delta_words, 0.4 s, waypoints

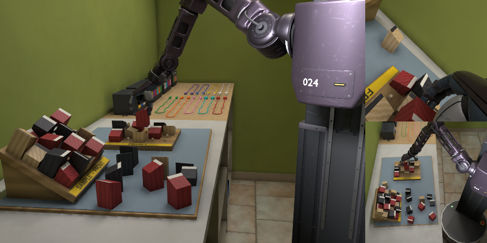R -147 272 1177, 0 100 0, -99 0 14, 34, tips 12 15 104, 20 62 105, 6 62 105, -9 36 47, -18 35 43. Base. Camera 393, -1 25 97, 100 2 0

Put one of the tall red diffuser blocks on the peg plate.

R right 1 down 7 away 2 cw 1 close 15t503531490i498484496m499484495r500500500l501499501 B500500500
